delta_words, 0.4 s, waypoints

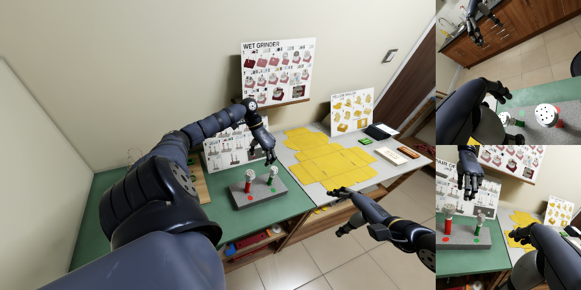R 361 491 240, -24 93 27, 19 -23 95, 96, tips 15 -12 123, 21 106 124, 4 106 125, -13 107 122, -28 104 102. L 181 514 493, 0 100 1, -69 0 72, 63, tips 15 -8 124, 24 -86 126, 6 -86 125, -10 -40 66, -21 -39 59. Base. Head 61 42. Camera 770, 0 67 75, 100 0 0

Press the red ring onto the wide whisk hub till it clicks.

R right 0t500500500 L left 66 down 16 near 15 tipnear 1 ccw 10 close 1t500500500m500500500r500500500l500500499
